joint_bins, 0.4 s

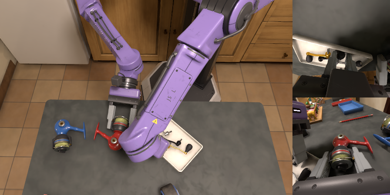R joints 62 22 84 91 -22 51 74, 600 64 23, 81 43 -39, 47 -88 0, 56. L joints 103 -12 -12 48 46 -97 29, 565 186 23, -41 0 -91, 1 -100 0, 24. Torso joints 720. Camera 778 302 713, -39 -30 -87, -60 80 0

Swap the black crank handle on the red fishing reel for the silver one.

128 128 128 128 128 128 128 126 135 128 130 130 129 122 129 65 128
